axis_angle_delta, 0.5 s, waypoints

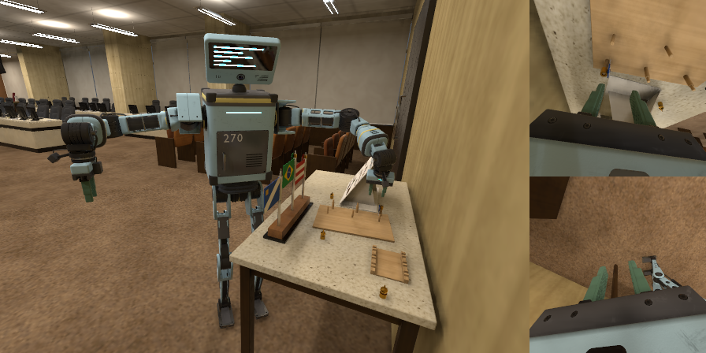R 356 -599 238, 0 0 -100, -100 -4 0, 38. L 411 569 138, -30 26 -92, -66 -75 1, 46. Base. Camera 1283 -308 568, -90 32 -31, 33 94 2

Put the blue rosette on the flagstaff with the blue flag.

right position: 0.0 0.0 0.1; rotation: 0.14 -0.98 -0.13 0.1
left position: 0.6 4.1 -2.2; rotation: 0.73 0.40 0.55 2.0
base: 0.0 0.0 0.0
